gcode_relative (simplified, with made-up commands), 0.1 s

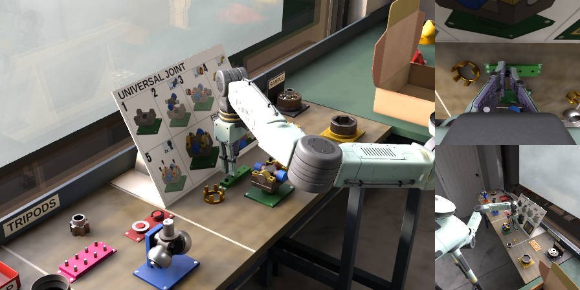R 754 -99 45, 0 0 -100, -43 -90 0, 8. Base. Camera 517 1250 876, 17 -86 -49, -98 -20 0

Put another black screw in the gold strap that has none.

G91 G1 X-3.6 Y2.3 Z18.0 A0.0 B0.0 C-1.0 S7.3
